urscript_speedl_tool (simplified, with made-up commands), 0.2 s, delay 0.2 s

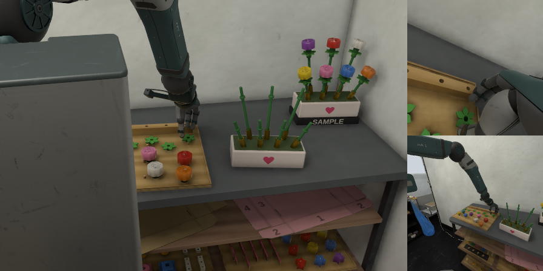R -39 620 1078, -5 100 1, 37 1 93, 43, tips 15 18 124, 24 76 125, 7 76 125. Base. Camera 669, 1 51 86, 100 -2 0

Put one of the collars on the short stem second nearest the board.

speedl(in_tool([-0.003, 0.001, 0.023, 0.00, 0.00, 0.00]), a=5)
rq_move(141)
set_thumb([0.000, 0.000, 0.000])
set_index([0.000, 0.000, 0.000])
set_middle([0.000, 0.000, 0.000])
set_base([0.000, 0.000, 0.00])
